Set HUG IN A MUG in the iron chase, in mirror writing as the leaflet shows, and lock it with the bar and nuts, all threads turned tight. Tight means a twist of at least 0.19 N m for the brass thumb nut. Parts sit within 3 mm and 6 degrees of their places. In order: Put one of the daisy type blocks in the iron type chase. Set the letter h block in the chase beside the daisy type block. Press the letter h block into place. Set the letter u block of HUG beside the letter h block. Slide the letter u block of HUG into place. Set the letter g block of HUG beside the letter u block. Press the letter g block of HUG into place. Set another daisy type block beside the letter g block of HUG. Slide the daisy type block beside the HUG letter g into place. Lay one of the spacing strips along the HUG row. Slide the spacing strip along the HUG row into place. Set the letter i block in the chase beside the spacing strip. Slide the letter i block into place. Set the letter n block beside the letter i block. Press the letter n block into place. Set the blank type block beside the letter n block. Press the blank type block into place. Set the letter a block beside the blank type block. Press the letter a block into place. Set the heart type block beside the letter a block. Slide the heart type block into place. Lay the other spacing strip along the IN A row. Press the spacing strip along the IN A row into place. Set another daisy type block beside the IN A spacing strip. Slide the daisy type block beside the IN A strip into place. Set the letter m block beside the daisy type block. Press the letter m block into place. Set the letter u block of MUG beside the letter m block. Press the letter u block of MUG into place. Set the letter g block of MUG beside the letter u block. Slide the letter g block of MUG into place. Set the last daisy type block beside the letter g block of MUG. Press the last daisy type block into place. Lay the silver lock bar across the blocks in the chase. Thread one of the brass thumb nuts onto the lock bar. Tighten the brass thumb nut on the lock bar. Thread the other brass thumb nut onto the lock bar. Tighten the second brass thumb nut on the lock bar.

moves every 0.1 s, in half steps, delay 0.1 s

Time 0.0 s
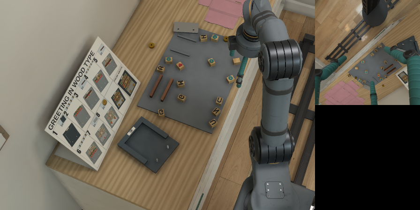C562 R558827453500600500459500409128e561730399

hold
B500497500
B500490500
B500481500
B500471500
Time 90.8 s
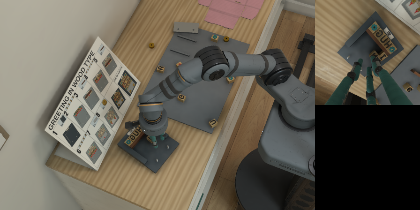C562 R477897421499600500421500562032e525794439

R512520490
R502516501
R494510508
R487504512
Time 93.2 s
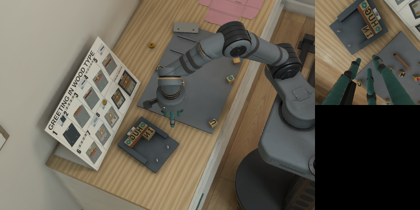C562 R495886442499600500412499547044e542782452

R587500594499476497500
R586500595501476498500
R586500595501476498500
R585500593501478498500
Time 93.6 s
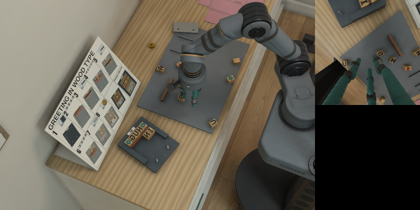C562 R514886463499600500404499529044e558775464

R585500593501478498500
R586500595501476498500
R586504595501476498500
R585508593501476498500
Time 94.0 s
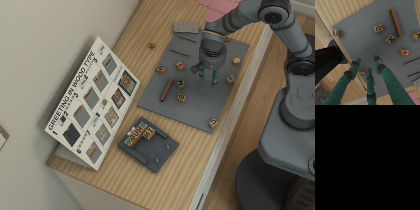C562 R533886484499600500401499511044e573771474

R584516594501476498500e553508541
R583522594501476498500e548514542
R578524585501478498500e536508540
R567524572503482499500e529506535
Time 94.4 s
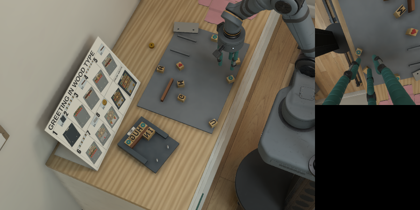C562 R552890504500600499400500493044e585772483

R544518549503488499500
R526510529503492499500
R511506514
hold
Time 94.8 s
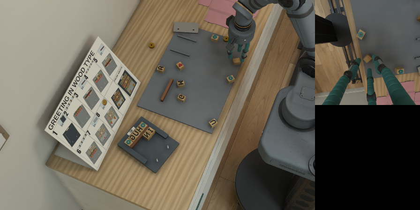C562 R561893514500600500401500485044e590774489

R500500500500500500500
hold
hold
R498512499
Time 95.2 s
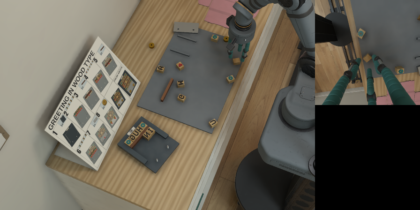C562 R562893514500600500401500485044e590774490

R498526499
R500536500
R500536500500500500492
R501528498
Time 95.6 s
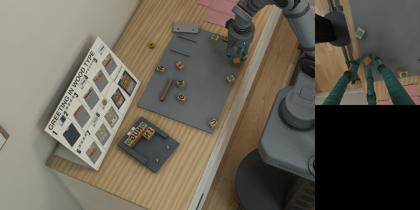C562 R561899514500600500401500484044e587776492

R501516498
R502506501
R502502501
hold
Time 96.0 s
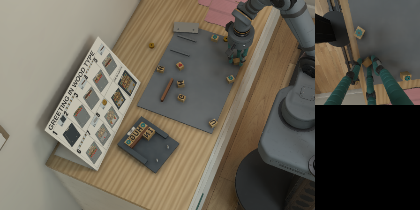C562 R561902514500600500401500485036e585779494

R500500500500500500485
hold
hold
hold
